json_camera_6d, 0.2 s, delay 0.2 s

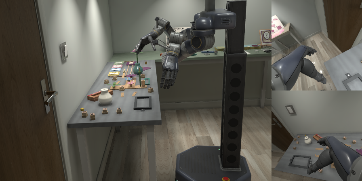R 64 -262 1735, -4 90 -44, -97 6 22, 96, tips 15 -12 123, 21 106 124, 4 106 125, -13 107 122, -28 104 102. L 138 -44 1372, -22 90 38, 9 -36 93, 96, tips 15 12 123, 21 -106 124, 4 -106 125, -13 -107 122, -28 -104 102. Base. Camera 589, -6 -95 -32
{"right": {"position": [0.064, -0.262, 1.735], "rotation": [-0.222, -0.440, -0.870, -0.974, 0.064, 0.216], "gripper": 0.096, "thumb": [0.015, -0.012, 0.123], "index": [0.021, 0.106, 0.124], "middle": [0.004, 0.106, 0.125], "ring": [-0.013, 0.107, 0.122], "little": [-0.028, 0.104, 0.102]}, "left": {"position": [0.138, -0.044, 1.372], "rotation": [-0.970, -0.242, 0.002, 0.092, -0.364, 0.927], "gripper": 0.096, "thumb": [0.015, 0.012, 0.123], "index": [0.021, -0.106, 0.124], "middle": [0.004, -0.106, 0.125], "ring": [-0.013, -0.107, 0.122], "little": [-0.028, -0.104, 0.102]}, "base": [0.000, 0.000, 0.000]}

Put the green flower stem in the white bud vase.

{"right": {"position": [0.065, -0.262, 1.734], "rotation": [-0.221, -0.441, -0.870, -0.974, 0.063, 0.215], "gripper": 0.096, "thumb": [0.015, -0.012, 0.123], "index": [0.021, 0.106, 0.124], "middle": [0.004, 0.106, 0.125], "ring": [-0.013, 0.107, 0.122], "little": [-0.028, 0.104, 0.102]}, "left": {"position": [0.139, -0.044, 1.371], "rotation": [-0.970, -0.243, 0.001, 0.092, -0.364, 0.927], "gripper": 0.096, "thumb": [0.015, 0.012, 0.123], "index": [0.021, -0.106, 0.124], "middle": [0.004, -0.106, 0.125], "ring": [-0.013, -0.107, 0.122], "little": [-0.028, -0.104, 0.102]}, "base": [-0.002, 0.113, 0.000]}
